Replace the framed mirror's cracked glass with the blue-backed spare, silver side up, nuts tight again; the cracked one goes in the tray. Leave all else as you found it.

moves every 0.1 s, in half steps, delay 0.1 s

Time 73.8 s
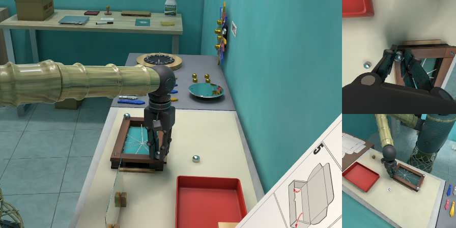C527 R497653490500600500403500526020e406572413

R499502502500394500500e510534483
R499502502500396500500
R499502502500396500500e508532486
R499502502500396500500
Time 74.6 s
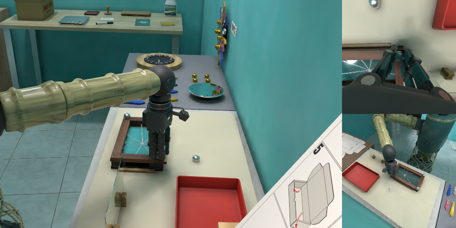C527 R497653490500600500467500406020e409584407

hold
hold
R499502502500544500511e498492503
R499502502500590500500
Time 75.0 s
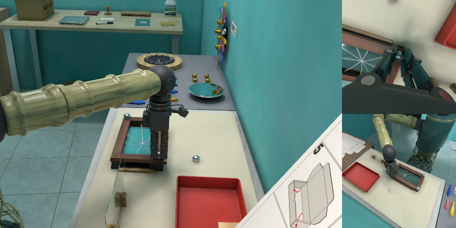C527 R497653490500600500499500400020e410586407

R499500502500606500500e494474510
R499498502500606500500
R501498498500604500500e494474510
R500498500500604500500
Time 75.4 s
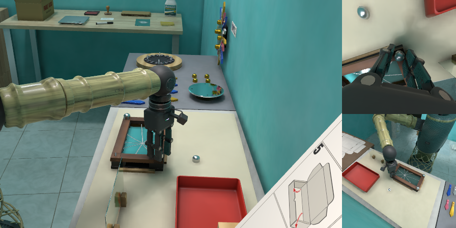C527 R497653490500600500433500426031e408581409

R499500502500604500500e493474512
R499498502500604500500
R500500500500604500500e491470515
R500498500501606498500
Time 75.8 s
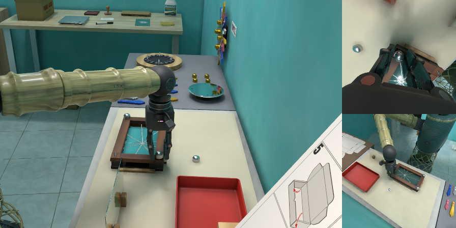C527 R497653490500600500400500496031e407575412

R499498502501604498500e491470518
R499498502500604500500
R500500500502606501500e492468525
R500498500502608501500
